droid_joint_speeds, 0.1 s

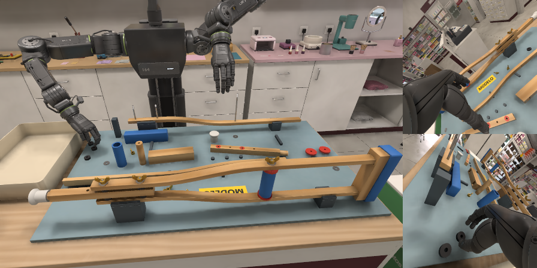R joints 102 70 -123 110 106 -35 -32, 466 -252 51, 0 0 -100, 52 85 0, 32, tips 13 17 105, 20 62 105, 5 62 105, -8 34 56, -18 33 50. L joints -29 136 37 109 97 -51 55, 537 226 291, 0 0 -100, -100 0 0, 81, tips 13 10 103, 18 -89 104, 3 -90 105, -11 -90 102, -24 -88 86. Torso joints 745. Base. Camera 1208 128 551, -83 5 -55, 7 100 -1

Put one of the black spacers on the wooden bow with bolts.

[-0.01, 0.01, 0.00, -0.01, 0.01, 0.00, -0.03, 0.60, 0.000, 0.000, 0.000, 0.000, 0.000, 0.000, 0.000, 0.000, 0.000, 0.000, 0.000, 0.000, 0.000, 0.000, 0.000, 0.00, 0.00, 0.00, 0.00, 0.00, 0.00, 0.00, 0.00, 0.000, 0.000, 0.000, 0.000, 0.000, 0.000, 0.000, 0.000, 0.000, 0.000, 0.000, 0.000, 0.000, 0.000, 0.000, 0.000, 0.000, 0.000, 0.00]
